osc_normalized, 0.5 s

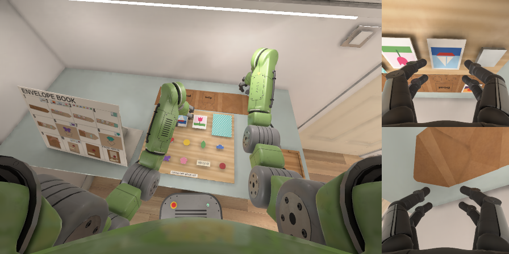R 671 -325 81, 29 -19 -94, 55 84 0, 58, tips 18 -37 146, 18 37 146, -18 36 146, -18 -36 146. L 538 48 53, 33 -4 -94, 14 99 0, 74, tips 18 45 147, 18 -45 147, -18 -45 147, -18 45 147. Base. Head 0 60. Camera 102 -1 681, 50 0 -87, 0 -100 0

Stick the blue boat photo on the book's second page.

[-0.002, 0.001, 0.002, 0.000, 0.000, 0.000, 0.04, 0.000, -0.013, 0.000, 0.000, 0.019, 0.000, 0.000, 0.022, 0.001, 0.000, -0.018, 0.000, 0.006, 0.001, -0.067, 0.000, 0.000, 0.000, -0.14, 0.000, -0.016, 0.000, 0.000, 0.019, 0.000, 0.000, 0.019, 0.000, 0.000, -0.019, 0.000, 0.000, 0.000, 0.000, 0.000, 0.000]
